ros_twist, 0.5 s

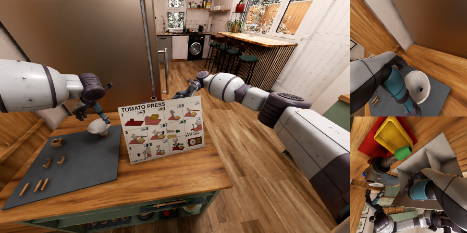R 796 -89 228, -29 92 26, -47 10 -88, 0, tips 44 96 117, 40 136 150, 8 50 80. L 766 347 150, 0 0 -100, -40 -91 0, 119, tips 21 22 147, 30 -138 149, 5 -139 150. Base. Head -10 41. Camera 215 -14 591, 75 -13 -65, -17 -99 0

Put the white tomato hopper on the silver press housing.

right_twist: {linear: {x: 0.000, y: 0.000, z: 0.000}, angular: {x: 0.00, y: 0.00, z: 0.00}}
right_gripper: {position: 0.000}
right_thumb: {thumb_x: 0.000, thumb_y: 0.000, thumb_z: 0.000}
right_index: {index_x: 0.000, index_y: 0.000, index_z: 0.000}
right_middle: {middle_x: 0.000, middle_y: 0.000, middle_z: 0.000}
left_twist: {linear: {x: 0.000, y: 0.001, z: -0.031}, angular: {x: 0.00, y: 0.00, z: 0.00}}
left_gripper: {position: 0.119}
left_thumb: {thumb_x: 0.000, thumb_y: 0.000, thumb_z: 0.000}
left_index: {index_x: 0.000, index_y: 0.000, index_z: 0.000}
left_middle: {middle_x: 0.000, middle_y: 0.000, middle_z: 0.000}
cmd_vel: {linear: {x: 0.000, y: 0.000}, angular: {z: 0.000}}
head: {pan: 0.00, tilt: 0.00}
